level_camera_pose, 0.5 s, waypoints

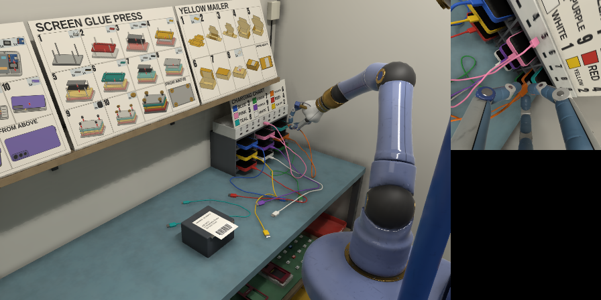R 272 576 1385, -56 68 48, 34 -35 87, 14, tips 0 -17 146, 11 6 145, -13 8 146. Base. Camera 759, 0 45 89, 100 0 0
R568644596444568548534465587014t500500500i500500500m500500500 B500500500

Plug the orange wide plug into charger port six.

R555642601446570547533466588000t500503499m502496498
